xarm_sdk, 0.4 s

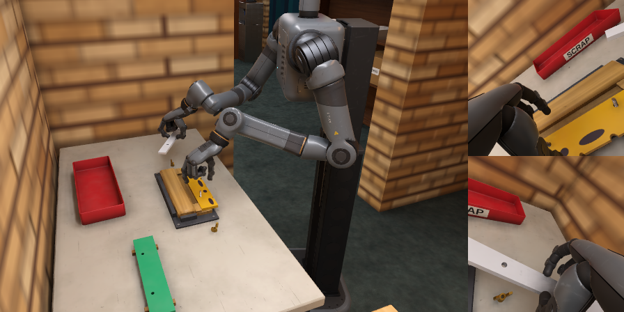R 522 -30 99, 4 0 -100, 93 -36 4, 12, tips 17 27 108, 26 65 109, 6 45 63, -13 42 57. L 407 240 80, 4 2 -100, -90 -43 -4, 39, tips 17 -9 124, 27 -84 125, 6 -44 75, -13 -40 67. Base. Camera 311 1267 696, -2 -89 -46, -100 2 0
right.set_servo_cartesian([522.5, -30.1, 99.1, 177.7, -1.0, 69.0])
right.set_gripper_position(104)
right.move_thumb(16.5, 26.7, 107.8)
right.move_index(25.6, 64.7, 109.1)
right.move_middle(5.6, 45.1, 63.1)
right.move_ring(-13.5, 42.1, 56.9)
left.set_servo_cartesian([407.0, 240.2, 80.0, -177.7, 0.0, -64.6])
left.set_gripper_position(343)
left.move_thumb(16.6, -8.5, 123.8)
left.move_index(26.9, -83.9, 124.8)
left.move_middle(5.6, -43.7, 74.7)
left.move_ring(-13.1, -40.3, 66.7)
base.move(0.0, 0.0, 0.0)

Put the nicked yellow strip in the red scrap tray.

right.set_servo_cartesian([539.5, -70.4, 100.1, 177.3, -1.2, 64.0])
right.set_gripper_position(0)
right.move_thumb(18.9, 40.4, 102.4)
right.move_index(24.6, 51.0, 102.3)
right.move_middle(5.6, 45.1, 63.0)
right.move_ring(-13.4, 42.1, 56.9)
left.set_servo_cartesian([414.4, 202.3, 78.0, -177.6, 0.2, -61.1])
left.move_thumb(16.5, -8.0, 123.1)
left.move_index(27.2, -83.6, 124.7)
left.move_middle(5.6, -44.1, 74.0)
left.move_ring(-13.2, -40.5, 66.4)
